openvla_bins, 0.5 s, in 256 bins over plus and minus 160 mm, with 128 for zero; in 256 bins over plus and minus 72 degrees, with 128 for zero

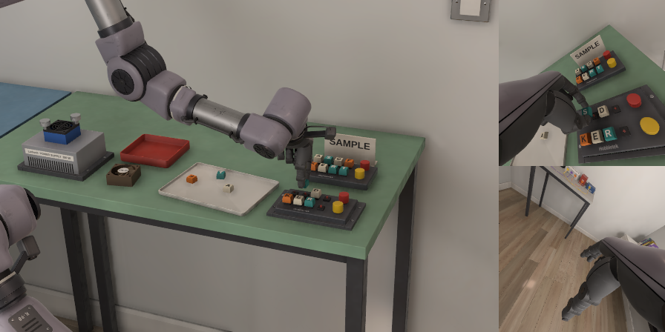R -215 275 965, 3 90 44, 84 21 -49, 96, tips 15 -12 123, 26 105 124, 5 106 125, -16 106 122, -40 102 103. L 111 26 1735, 4 90 44, -16 44 -88, 4, tips 14 -32 124, 21 -58 125, 5 -45 62, -12 -43 56, -28 -40 50. Base. Camera 860, -3 -89 -45

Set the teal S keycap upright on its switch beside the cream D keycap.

128 128 128 128 128 128 255 128 128 128 128 128 128 128 128 128 128 128 128 128 128 128 131 130 127 128 126 127 0 128 128 128 128 128 128 128 128 128 128 128 128 128 128 128 128 128 128
